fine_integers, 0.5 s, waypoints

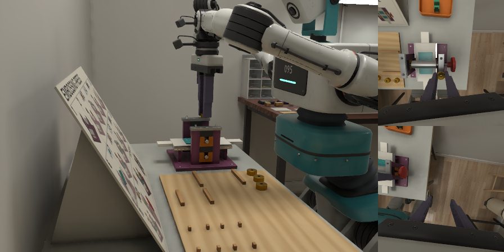R 313 -325 993, 0 0 -100, 1 -100 0, 60. L 354 -96 926, 0 0 -100, 17 -99 0, 23. Base. Camera 602 976 1122, -18 -96 -21, -98 18 2
31279,-32477,99299,-31411,-153,64,6044,35412,-9592,92550,31288,2646,-5,2321,0,0,0

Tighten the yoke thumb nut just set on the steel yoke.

31286,-32491,99226,-31397,-138,48,6044,35412,-9592,92550,27643,-14896,-18,3821,8,-1,-1
